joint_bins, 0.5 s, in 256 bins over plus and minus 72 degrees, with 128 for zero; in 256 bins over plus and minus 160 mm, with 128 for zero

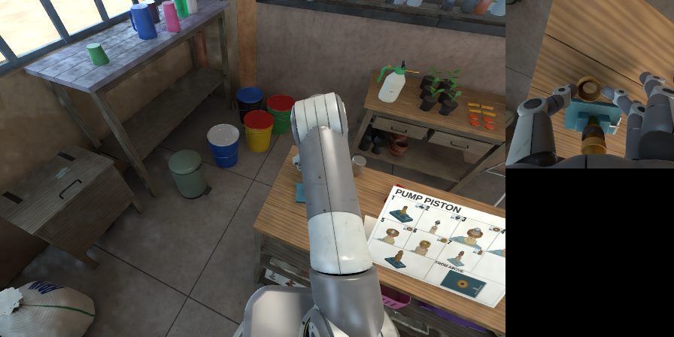R joints -12 59 -25 79 17 53 49, 725 -43 904, 6 0 -100, 7 -100 0, 42, tips 0 -34 175, 30 95 176, 0 32 177, -30 95 176. Torso joints 859. Base. Head 4 50. Camera 17 162 1724, 64 4 -77, 7 -100 0

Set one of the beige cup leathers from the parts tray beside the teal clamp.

130 138 129 117 125 135 127 46 128 128 128 128 128 128 128 128 128 128 128 128 128 128 128 128 128 128
